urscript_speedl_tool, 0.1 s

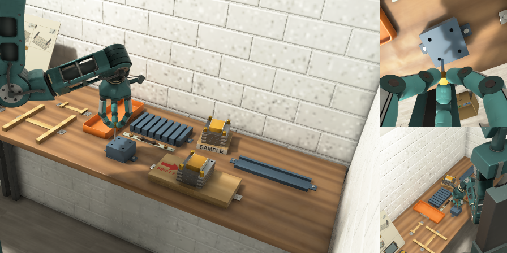R -164 666 1091, 0 100 0, 21 0 -98, 8, tips 0 -12 153, 11 6 153, -11 6 153. Base. Camera 794, 5 52 85, 100 -9 0

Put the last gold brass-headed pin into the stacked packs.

speedl(in_tool([0.210, 0.076, -0.068, 0.01, 0.02, 1.06]), a=5)
rq_move(255)
set_thumb([0.000, 0.000, 0.000])
set_index([0.000, 0.000, 0.000])
set_middle([0.000, 0.000, 0.000])
set_base([0.000, 0.000, 0.00])
